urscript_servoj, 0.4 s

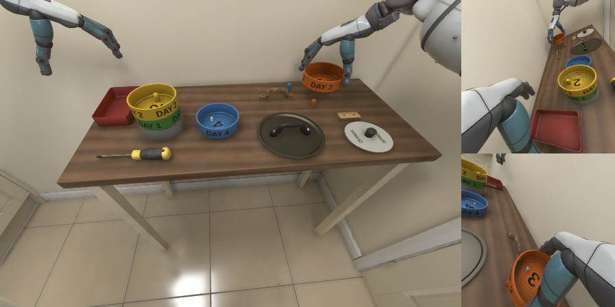R joints 123 34 -76 71 100 -67 -28, 924 -109 101, 1 0 -100, 47 88 1, 119, tips 21 -20 149, 30 133 152, 6 129 154. L joints 11 91 40 101 108 -72 -24, 639 553 172, 0 0 -100, -81 58 0, 119, tips 21 30 142, 30 -146 143, 6 -146 144. Torso joints 291. Base. Camera 249 21 397, 62 18 -76, 28 -96 0
servoj([2.1397, 0.5891, -1.3269, 1.2336, 1.7433, -1.1682, -0.4891]) # right
rq_move(0) # right
set_thumb([0.021, -0.020, 0.149]) # right
set_index([0.030, 0.133, 0.152]) # right
set_middle([0.006, 0.129, 0.154]) # right
servoj([0.1989, 1.5819, 0.7033, 1.7627, 1.8922, -1.2482, -0.4194]) # left
rq_move(0) # left
set_thumb([0.021, 0.030, 0.142]) # left
set_index([0.030, -0.146, 0.143]) # left
set_middle([0.006, -0.146, 0.144]) # left
set_torso([0.291])
set_base([0.000, 0.000, 0.0000])

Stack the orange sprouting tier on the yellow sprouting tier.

servoj([2.1764, 0.5630, -1.3555, 1.4119, 1.6993, -1.1404, -0.2877]) # right
rq_move(9) # right
set_thumb([0.021, -0.008, 0.153]) # right
set_index([0.029, 0.123, 0.156]) # right
set_middle([0.007, 0.127, 0.155]) # right
servoj([0.2003, 1.5815, 0.7047, 1.7636, 1.8911, -1.2498, -0.4184]) # left
set_index([0.030, -0.147, 0.142]) # left
set_base([0.000, 0.000, 0.0001])
